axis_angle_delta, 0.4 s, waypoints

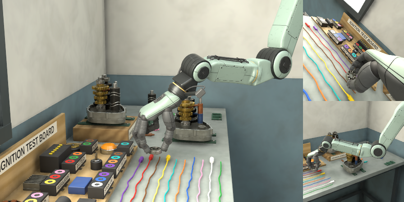R 575 393 63, 1 1 -100, 96 28 1, 33, tips 19 30 149, 31 82 150, 8 82 150, -13 50 69. Base. Camera 430 1606 457, 12 -97 -21, -99 -13 0

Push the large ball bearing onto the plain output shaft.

position: -1.8 -7.5 5.3; rotation: 0.00 0.05 -1.00 2.5; gripper: 1.8; thumb: 0.1 1.7 -0.4; index: -0.1 -0.9 -0.2; middle: 0.0 -0.7 -0.2; ring: 0.0 0.1 -0.1
base: 0.0 0.0 0.0
